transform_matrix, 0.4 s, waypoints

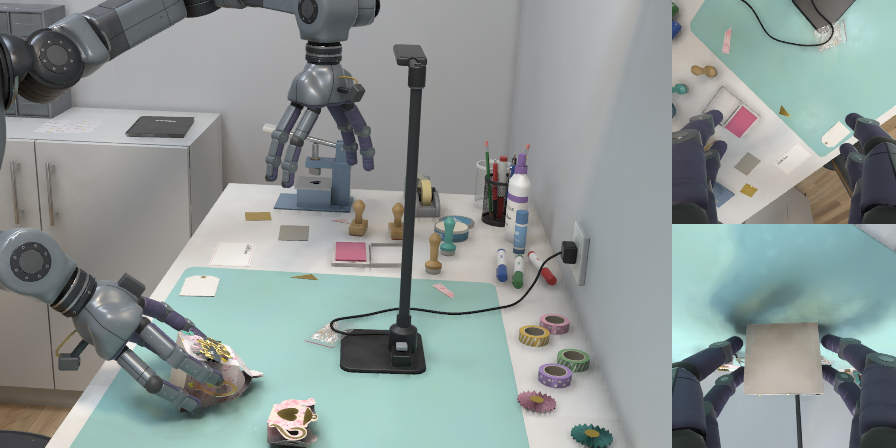R 664 156 40, 30 70 -65, -92 39 0, 99, tips 22 -61 176, 22 57 176, -22 57 176, -22 -58 176. L 462 538 213, 0 0 -100, 0 -100 0, 151, tips 22 88 176, 22 -88 176, -22 -88 176, -22 88 176. Camera 1617 -418 623, -72 62 -32, 65 76 3
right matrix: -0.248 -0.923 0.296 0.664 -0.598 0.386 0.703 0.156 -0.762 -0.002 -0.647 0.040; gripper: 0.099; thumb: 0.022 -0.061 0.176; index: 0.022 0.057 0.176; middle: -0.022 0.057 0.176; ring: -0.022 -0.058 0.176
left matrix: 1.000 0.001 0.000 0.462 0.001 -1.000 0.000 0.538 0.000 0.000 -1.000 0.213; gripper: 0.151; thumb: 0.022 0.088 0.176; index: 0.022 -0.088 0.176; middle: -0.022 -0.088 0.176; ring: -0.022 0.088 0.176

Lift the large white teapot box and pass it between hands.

right matrix: -0.245 -0.925 0.292 0.665 -0.600 0.381 0.704 0.156 -0.762 -0.003 -0.648 0.039; gripper: 0.071; thumb: 0.022 -0.051 0.176; index: 0.022 0.041 0.176; middle: -0.022 0.041 0.176; ring: -0.022 -0.042 0.176
